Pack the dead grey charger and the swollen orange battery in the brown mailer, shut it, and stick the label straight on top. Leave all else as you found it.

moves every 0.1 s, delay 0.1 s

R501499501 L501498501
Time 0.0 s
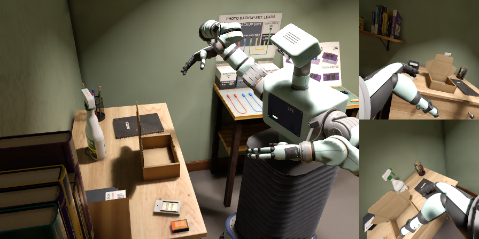C532 R511611514459546421432543560081t513490603i518589604m503590605e533601603 L564643436445545570582513555080t513510603i518411604m503411605e675652401

R501497501 L501497501
R502492502e500496500 L502492502e502489501
R502486502e501490501 L502487502e504479502
R503482503499500501500e502484501 L503482502e505473503
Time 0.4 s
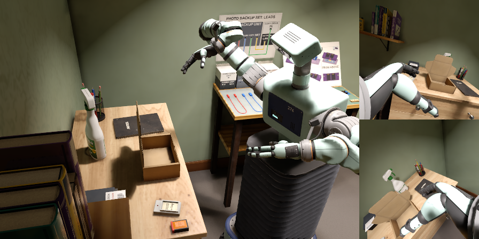C532 R512608514459546421432543560081t513490603i518589604m503590605e533598603 L564640437445545570582513555080t513510603i518411604m503411605e676647402

R503479503e503480501 L503478502499500501500e505469503
R502475502e504477500 L502475501e504464503
R500473501e504477499 L501473501e503463503
R500473500e504477499 L500472501e502465503
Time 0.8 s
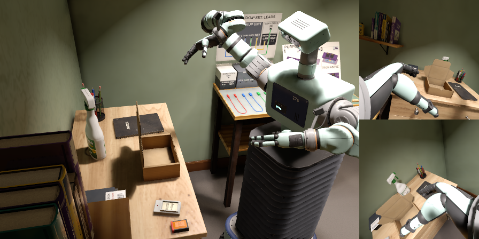C532 R513595515458545421432542560081t513490603i518589604m503590605e535589604 L565627437445545570582515555080t513510603i518411604m503411605e678632403

R500476501e504478500 L500475500e502469502
R500478501e504479501 L501478500e502473502
R501480501e503480500 L501480501e501478501
R501480501e503480500 L501480501e500479501
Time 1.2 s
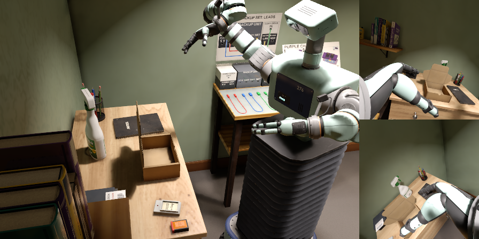C532 R512586515459545421432542560081t513490603i518589604m503590605e537579604 L565618437445545570582514555080t513510603i518411604m503411605e678620404

R500479501e503480500 L501478501e500479501
R500480502e502481500 L501479501e500481501
R500479502e502480500 L501479501e499481500
R500478501e503478500 L500479501e499480500
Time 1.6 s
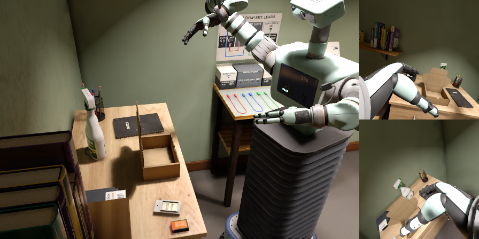C532 R512578515458545421432543560081t513490603i518589604m503590605e538570604 L565610437445545570582514555080t513510603i518411604m503411605e678611405

R501479501e502479499 L500479501e499480500
R501480501e502480499 L501479500e499481500
R500479501500500500500e502480499 L501479500e499482500
R500480501e501481499 L501480501e499482500
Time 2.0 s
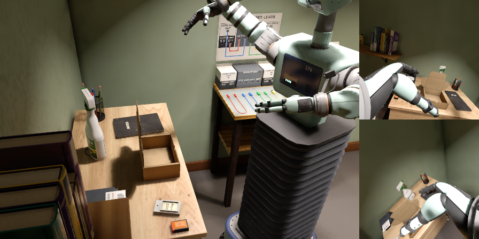C532 R512568515459545421432543560081t513490603i518589604m503590605e539560604 L564600437445545570582514555080t513510603i518411604m503411605e678602405

R500480501e501480500 L500480501e499481500
R500479501e501479500 L500479501500500499500e499480500
R500479501e501479500 L501478501e499479500
R500480501e500480499 L501480501e500480500
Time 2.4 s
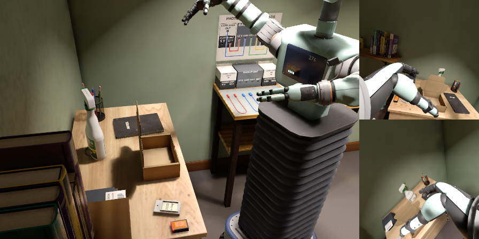C532 R512560514459545421432543560081t513490603i518589604m503590605e540551604 L564592436445546570582513555080t513510603i518411604m503411605e678593405

R501483501e499481500 L500482501e500480500
R501487501e499484500 L500486501e500483500
R500492501500500499500e499491500 L501491501e501489500
Le501497500
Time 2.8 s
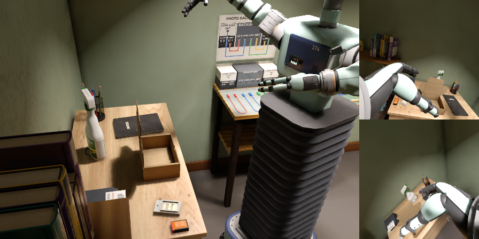C532 R511555514459545421432543560081t513490603i518589604m503590605e539544604 L564587436445546570582514555080t513510603i518411604m503411605e678586405

hold
R501497502 L500498501
hold
hold
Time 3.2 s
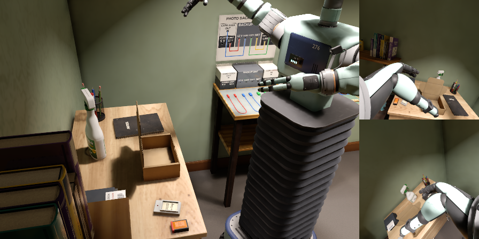C532 R511555514459546421433543560081t513490603i518589604m503590605e539544605 L564587436445546570582513555080t513510603i518411604m503411605e678586405

B501501499
B507504493
B519509482
L498499497501500500500 B531514471
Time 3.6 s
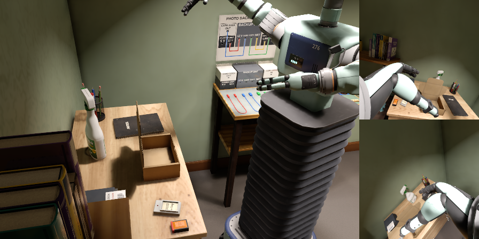C532 R510554516457545422434543562081t513490603i518589604m503590605e539544603 L561586437447546571584514553080t513510603i518411604m503411605e672586400

R493501491501500500500 B541519462
R491502490 B549522455
L495502494 B554524450
B555525448
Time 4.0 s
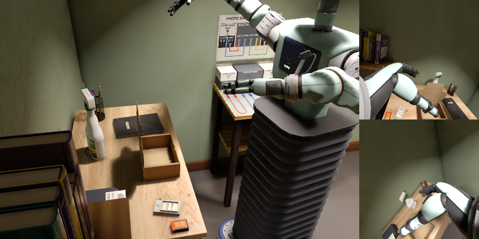C532 R493555512447546429443542570081t513490603i518589604m503590605e535544597 L533587427457545578590513542080t513510603i518411604m503411605e640587378

B553524450
B548521455
B540518462
B530514472
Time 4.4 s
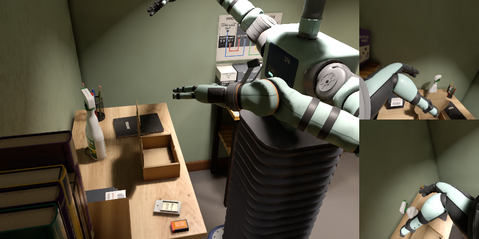C532 R477555513437546437453542578081t513490603i518589604m503590605e532544593 L504587423469545584595513529080t513510603i518411604m503411605e605586361

B518508483
hold
hold
R505501503496502499500t500501500i500499500m500499500 L506500503497501501500t500499500i500501500m500501500 B500500500
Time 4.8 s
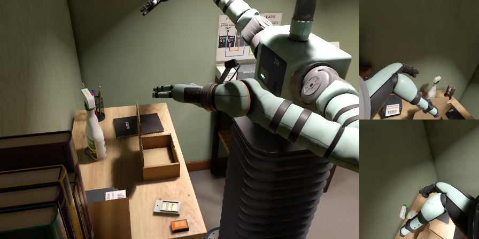C532 R475555515435545439456543579081t513490603i518589604m503590605e531544592 L499587424471546584596514525080t513510603i518411604m503411605e597585358

R497508500492504497500t500506501i500494501m500493500 L500506499494502502500t500495501i500505501m500505500
R488514496488506494500t500511501i500488501m500488500 L492513494491503502500t500496501i500505501
R486516495486508493500t500508501i500488501m500488500 L489516493489503502500t500494501i500505501m500505500
R489515497486508493500t500506500i500495500m500495500 L492516494488504502500t500495501m500501500
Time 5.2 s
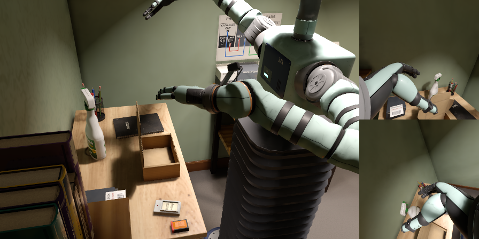C532 R472560514433540438467558574067t513499605i518578606m503579605e527548591 L497592423473555579596519519077t513506604i518416605m503415605e594589358

R495515499486508493500t500505500i500496500m500495500 L497515495488504503500t500482502i500511502m500504501
R500514501485509494500i500498500m500497500 L501514498488505504500t500497500i500502500m500502500
R501513502486509494500t500510501i500494500m500496500 L502514498488506503500t500486501i500508501m500506500
R498514501486509493500t500502500i500499500m500499500 L501515497488506503500t500508499i500496499m500501500
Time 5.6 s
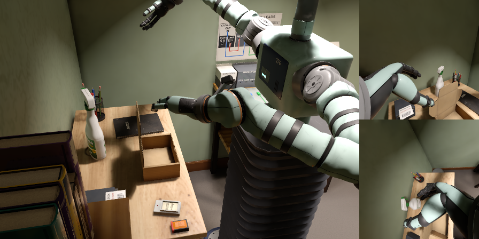C532 R469567513429534439483576563058t513504605i518574606m503575605e524553591 L496600420476568570596526508062t513496606i518422606m504419605e593593358

R496515499486510492500 L499516496488506503500t500507499i500496499
R495516499487510492500i500502500 L497517496488506502500m500498500
R496515499488510492500 L497516496488506502500
R498515500488510492500t500499500 L500515497489507503500
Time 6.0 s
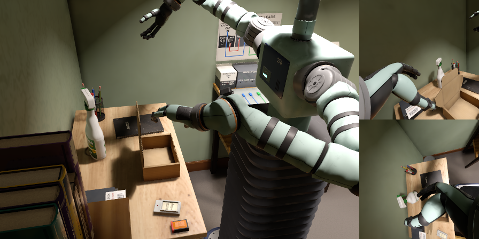C532 R466575513423532445504589545057t513505605i518574606m503574605e521559591 L495610417480580557595530491071t513502605i518419605m504418606e590596358

R500514501487510492500 L502515498489508503500
R501515502488511492500 L502515498489508503500
R501515501488511492500 L501515498489508503500
R500515501488511492500 L501515498490508503500
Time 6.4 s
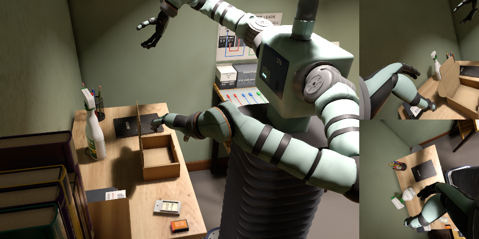C532 R466582513419532451520594527058t513504605i518574606m503574605e519565592 L495616416483587547592531476072t513503605i518418605m504418606e589600359

R499515501489511491500 L500515498490508502500
R500515500489511491500 L501515498490508502500
R501514500489511491500 L501515498490509503500
R502514500489511491500 L502514499490509503500
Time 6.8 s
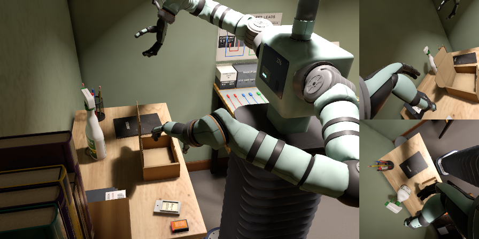C532 R465590513415536461538592504058t513504605i518574606m503574605e517570592 L495625414485593534586529458072t513503605i518418605m504418606e587604360

R502514501489511491500 L502514499491510503500
R503514501490511491500 L502514499491510503500
R503515501490511491500 L502514499491510503500
R503514500490512490500 L502514500492510503500
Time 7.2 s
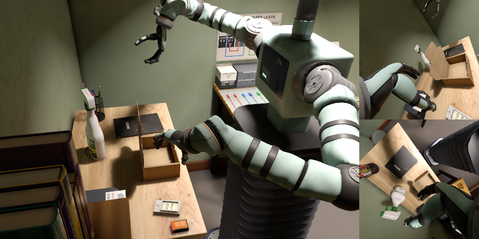C532 R466597513415543470550585481058t513504605i518574606m503574605e516577593 L495632413485596523576526441072t513503605i518418605m504418606e585607361

R503514500491512490500 L502514500492510503500
R503513500491512490500 L503514500492510503500
R504513501491512490500 L503513500492510503500
R504513501491512490500 L503512500493511503500
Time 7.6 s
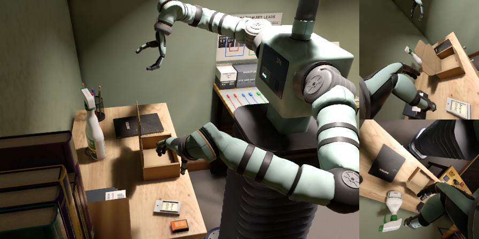C532 R467603514417552478556574463058t513504605i518574606m503574605e516582593 L496638413484598515566522429072t513503605i518418605m504418606e584610362

R504513500491512490500 L503512501493511503500
R505513500492512490500 L502513502493511503500
R505513500492511489500 L502512501493511503500
R505512500492511489500 L503512501494511503500
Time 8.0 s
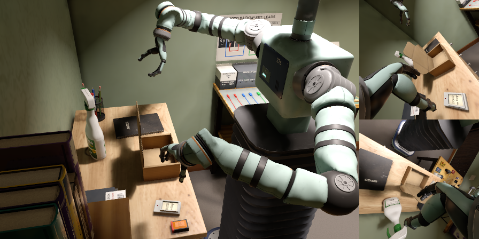C532 R469610514424563485559558444058t513504605i518574606m503574605e516588594 L496645412482598508552517416072t513503605i518418605m504418606e582614363

R505512500492512489500 L503512502494512503500
R506511499492512489500 L503512502494512503500
R506511499493512489500 L503511502495512504500
R506511500493512489500 L503511502495512504500
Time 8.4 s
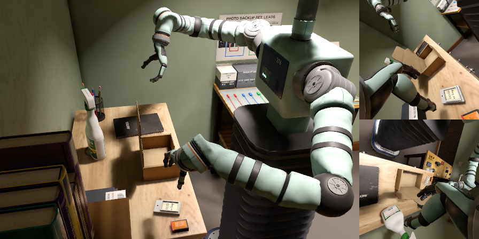C532 R471617513435575492554539425058t513504605i518574606m503574605e516594594 L497651413477597503532511406072t513503605i518418605m504418606e581617365

R506511499493512489500 L503511503495512504500
R506510499493512489500 L503511503496512504500
R506509500493512489500 L503511503496512503500
R506510499493512488500 L503510504496512503500
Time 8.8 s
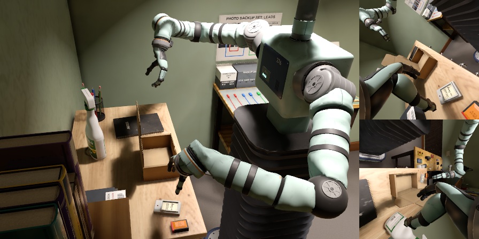C532 R474622513448585494544521413058t513504605i518574606m503574605e518600594 L498657414472596502513506401072t513503605i518418605m504418606e579620367

R506509499493512488500 L504510504496512504500
R506509499494512488500 L504509503496511504500
R506508499494511489500 L503508503497510503500
R505506499495509492500 L502506503498508502500
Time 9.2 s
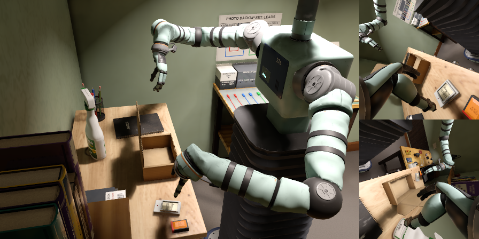C532 R476627512462592494532507405058t513504605i518574606m503574605e519606594 L499661415468595502498501400072t513503605i518418605m504418606e578623368

R504504500497506494500 L502503502499505502500
R503501500499503497500
hold
R501498500500500500500
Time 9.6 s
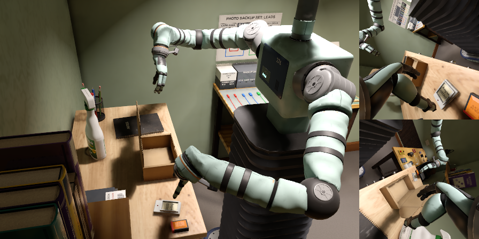C532 R477628512467594494526503404058t513504605i518574606m503574605e520608595 L499662416466594502494500400072t513503605i518418605m504418606e578624369

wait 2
L501499501
R502498501
hold
R502498501
hold
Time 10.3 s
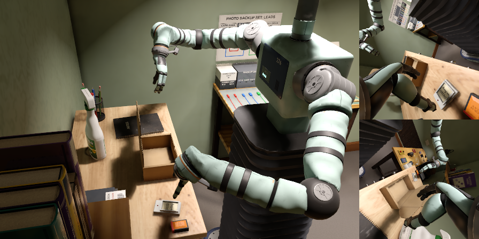C532 R477628512467594494526503404058t513504605i518574606m503574605e520608595 L499662416466594502494500400072t513503605i518418605m504418606e578624369

hold
L499509500500501500500
L496520499
L494528498499501501500
L494532499
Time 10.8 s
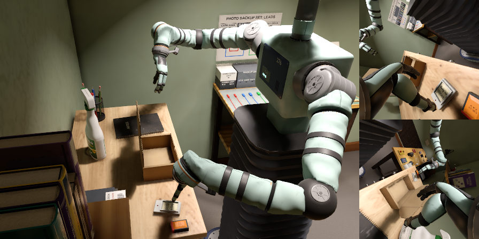C532 R477628512467594494526503404058t513504605i518574606m503574605e520608595 L497671415466594503492500400072t513503605i518418605m504418606e577628372

L494528500
L495520500
L496515500
L496514501
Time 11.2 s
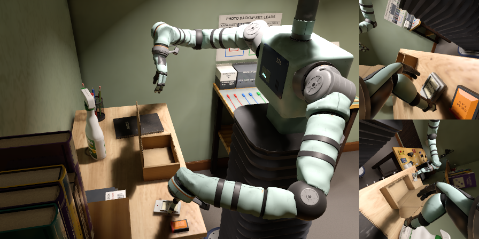C532 R477628512467594494526503404058t513504605i518574606m503574605e520608595 L494682415466594503492500400072t513503605i518418605m504418606e575633376

L496513501
L497510501
L499505501
hold
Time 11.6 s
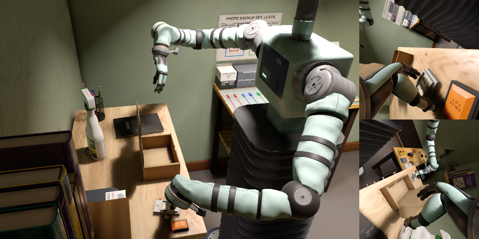C532 R477628512467594494526503404058t513504605i518574606m503574605e520608595 L492686415466594502492500400072t513503605i518418605m504418606e573636379

hold
L501498500500501500500
hold
hold
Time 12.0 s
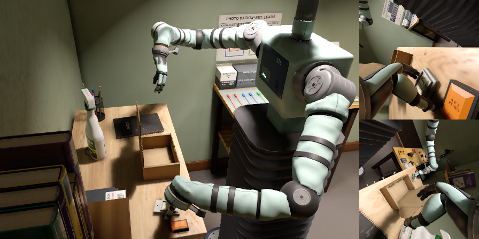C532 R477628512467594494526503404058t513504605i518574606m503574605e520608595 L492687415466594503491500400072t513503605i518418605m504418606e573635379

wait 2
L501498500
L502497500
hold
L501498500
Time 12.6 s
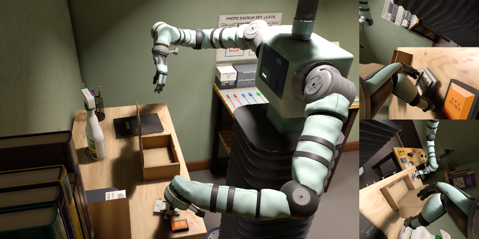C532 R477628512467594494526503404058t513504605i518574606m503574605e520608595 L492686415466594503491500400072t513503605i518418605m504418606e573635379

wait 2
Lt500495500i500505500m500505500
Lt500489500i500511500m500511500
Lt500489500i500512500m500512500
Lt500490500i500511500m500512500
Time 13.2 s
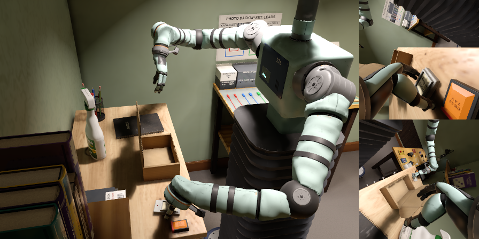C532 R477628512467594494526503404058t513504605i518574606m503574605e520608595 L492686415466594503491500400058t513496605i518426605m504425606e573635379

Lt500498500i500500499m500501500
Lt500495500i500503500m500502500
Lt500486499i500508500m500503499
Lt501478496i500514498m500507498
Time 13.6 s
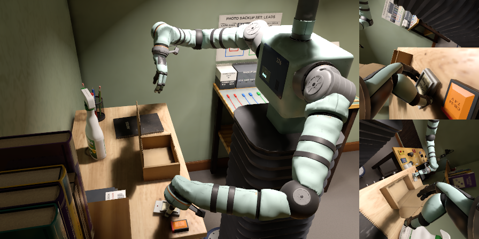C532 R477628512467594494526503404058t513504605i518574606m503574605e520608595 L492686415466594503491500400046t513490605i518432606m504431605e573635379

Li499514498m500507498
Lt502478495i499516497m500510498
Lt502478496
hold
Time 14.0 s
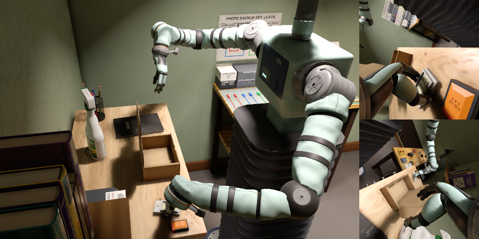C532 R477628512467594494526503404058t513504605i518574606m503574605e520608595 L492686415466594503491500400044t513489604i517432605m503432605e573635379

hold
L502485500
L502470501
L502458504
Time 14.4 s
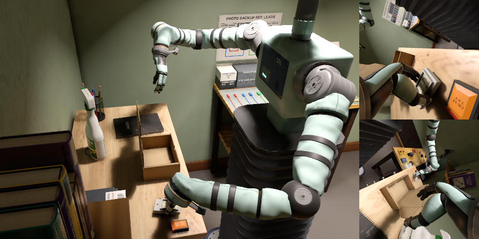C532 R477628512467594494526503404058t513504605i518574606m503574605e520608595 L492680415466594502491499400044t513489605i517433605m503432605e573632376

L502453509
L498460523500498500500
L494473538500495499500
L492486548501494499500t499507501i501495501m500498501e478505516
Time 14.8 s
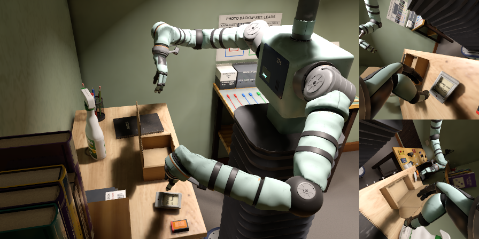C532 R477628512467594494526503404058t513504605i518574606m503574605e520608595 L491664425466594501495499400015t514471602i517446603m503440603e569626374

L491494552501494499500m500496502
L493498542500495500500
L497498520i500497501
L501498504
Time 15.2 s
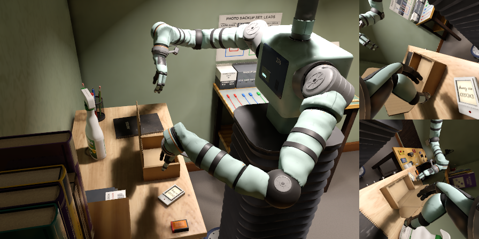C532 R477628513467594494526503404058t513504605i518574606m503574605e520608595 L487663442467594498502499400035t513484604i518436605m503436605e561629381

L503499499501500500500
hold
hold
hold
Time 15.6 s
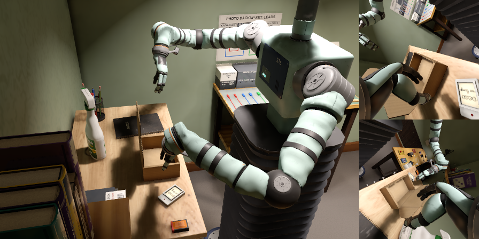C532 R477628512467594494526503404058t513504605i518574606m503574605e520608595 L488663441467594499502500400036t513485604i518437606m503436605e562629381

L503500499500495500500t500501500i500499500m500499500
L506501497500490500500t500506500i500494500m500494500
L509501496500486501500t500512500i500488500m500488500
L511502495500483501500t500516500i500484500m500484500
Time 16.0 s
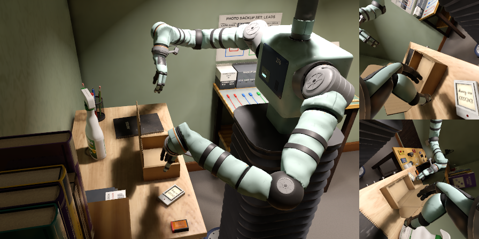C532 R477628512467594494526503404058t513504605i518574606m503574605e520608595 L490664440467594493519500402051t512492605i518429606m503429606e565630379

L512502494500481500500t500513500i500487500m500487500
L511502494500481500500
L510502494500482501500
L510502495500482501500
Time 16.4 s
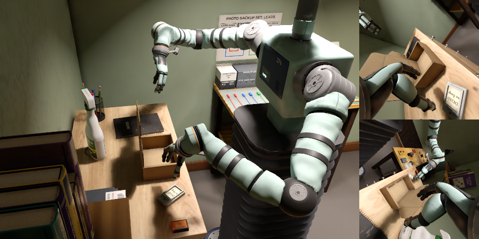C532 R477628512467594494526503404058t513504605i518574606m503574605e520608595 L494665437470594485543500410071t512502604i518418606m503419606e572632377

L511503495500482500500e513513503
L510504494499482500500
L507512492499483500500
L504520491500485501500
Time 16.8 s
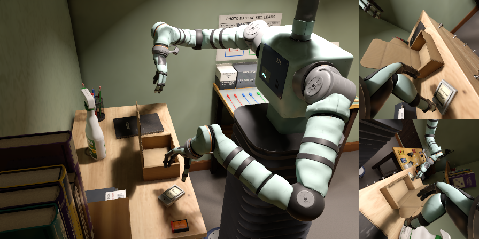C532 R477628512467594494526503404058t513504605i518574606m503574605e520608595 L498670434475594477568500427072t512503604i518418606m503418606e578638379

L499527491500491501500
L495529492
L494525493
L495519494
